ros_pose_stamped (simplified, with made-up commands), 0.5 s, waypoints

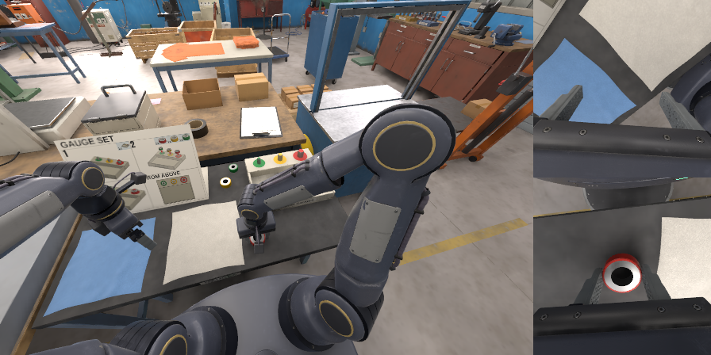R 293 -44 828, 0 0 -100, 0 100 0, 53. L 331 276 954, 0 0 -100, -76 -65 0, 110. Base. Camera 48 -17 1426, 63 -15 -76, -23 -97 0
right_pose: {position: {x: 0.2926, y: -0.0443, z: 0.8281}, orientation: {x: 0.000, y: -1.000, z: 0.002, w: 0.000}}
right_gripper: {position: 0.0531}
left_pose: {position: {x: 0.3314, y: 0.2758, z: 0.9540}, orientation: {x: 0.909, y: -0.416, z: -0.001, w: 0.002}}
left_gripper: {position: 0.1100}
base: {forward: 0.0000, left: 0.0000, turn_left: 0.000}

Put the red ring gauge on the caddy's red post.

right_pose: {position: {x: 0.3274, y: -0.0733, z: 0.9175}, orientation: {x: 0.000, y: -1.000, z: 0.001, w: 0.000}}
right_gripper: {position: 0.0432}
left_pose: {position: {x: 0.3308, y: 0.2757, z: 0.9544}, orientation: {x: 0.909, y: -0.416, z: -0.001, w: 0.002}}
